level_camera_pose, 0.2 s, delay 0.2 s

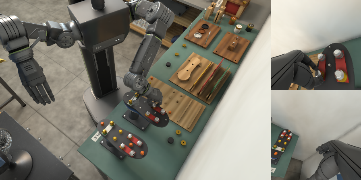R -284 539 361, 0 100 0, 52 0 -85, 81, tips 13 -10 103, 18 89 104, 3 90 105, -11 90 102, -24 88 86. L 102 816 458, 0 100 0, -100 0 1, 5, tips 13 -27 104, 13 -52 105, 5 -36 60, -8 -33 54, -18 -32 49. Base. Camera 1015, 1 83 55, 100 -2 0
R429635340500600500552500415081t500500500i500500500m500500500r500500500l500500500 L526704364500600500400500501005t500500500i500500500m500500500r500500500l500500500 B500500500

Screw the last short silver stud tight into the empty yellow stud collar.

L525704364500600501422499562000t501486496i502514495m500500495r500500497l501500497
